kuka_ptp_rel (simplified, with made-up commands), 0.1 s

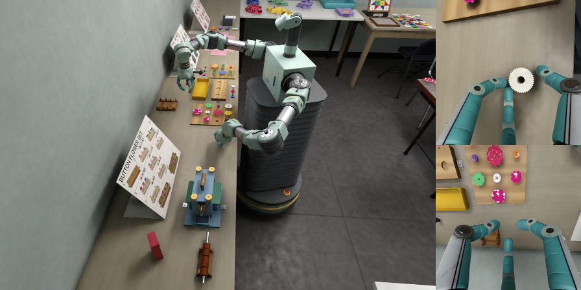R joints 101 19 -89 74 -128 129 146, 564 -119 234, -5 -8 -100, 74 67 -9, 35, tips 0 -26 146, 23 13 146, -22 13 147. L joints 84 53 -112 121 -117 43 -105, 423 134 19, 14 -51 -85, -97 -26 0, 41, tips 0 61 147, 10 -6 147, -10 -6 147. Torso joints 341. Base. Camera 647 1199 1056, -14 -70 -70, -98 19 0

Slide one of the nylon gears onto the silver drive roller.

L: GRIP(27.5)
